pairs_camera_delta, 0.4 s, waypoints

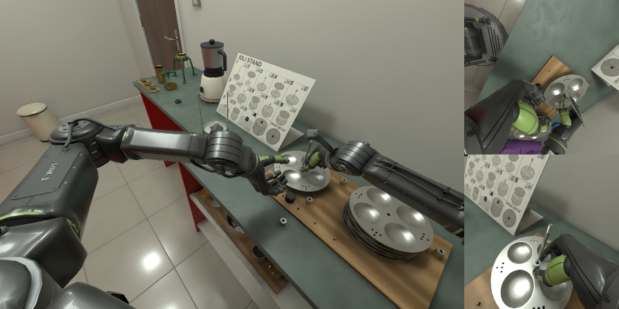R 250 39 658, -35 52 78, 50 -60 63, 8, tips 15 31 124, 15 63 125, 7 45 63, -10 43 56, -22 42 51. L 134 38 527, 89 -14 44, 17 -78 -61, 35, tips 15 -22 124, 21 -72 125, 4 -72 125, -12 -72 122, -27 -75 109. Base. Camera 544, 0 -73 -69

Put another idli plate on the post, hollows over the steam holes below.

R: position x=+75 y=-2 z=-57 rotation rx=+2.7 ry=+4.8 rz=+1.8 grip=+9 thumb thumb_x=+0 thumb_y=-7 thumb_z=+0 index index_x=+0 index_y=+7 index_z=+0 middle middle_x=-1 middle_y=-1 middle_z=+10 ring ring_x=+0 ring_y=-2 ring_z=+8 little little_x=+1 little_y=-3 little_z=+7 | L: position x=+85 y=+68 z=-53 rotation rx=-2.2 ry=-1.4 rz=+0.8 grip=-1 thumb thumb_x=+0 thumb_y=+0 thumb_z=+0 index index_x=+0 index_y=+0 index_z=+0 middle middle_x=+0 middle_y=+0 middle_z=+0 ring ring_x=+0 ring_y=+0 ring_z=+0 little little_x=+0 little_y=+0 little_z=+0 | base forward=+0 left=+0 turn_left=+0.0
